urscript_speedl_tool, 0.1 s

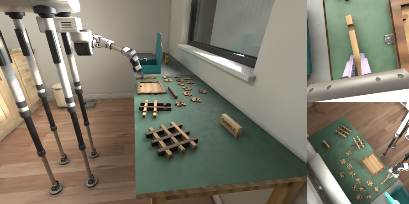R -86 415 1325, 42 90 8, 20 0 -98, 14. Base. Camera 1254, 0 45 89, 100 -1 0

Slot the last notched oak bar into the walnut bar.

speedl(in_tool([0.013, 0.000, -0.026, 0.00, 0.00, 0.00]), a=5)
rq_move(255)
set_base([0.000, 0.000, 0.00])
